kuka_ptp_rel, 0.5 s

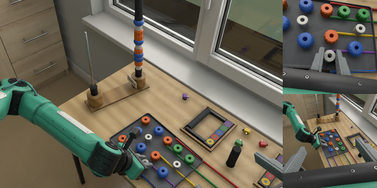R joints 31 58 5 137 -78 73 -12, 434 -221 393, 43 79 -44, 90 -40 16, 110. L joints 56 31 -88 119 -164 80 79, 533 42 25, 65 -14 -75, -21 -98 0, 25. Torso joints 456. Base. Camera 160 -249 817, 54 45 -71, 65 -76 1

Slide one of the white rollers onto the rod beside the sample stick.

L: PTP_REL {A1 4.60, A2 2.38, A3 4.89, A4 5.86, A5 7.49, A6 5.96, A7 -1.30}
L: GRIP(0.3)
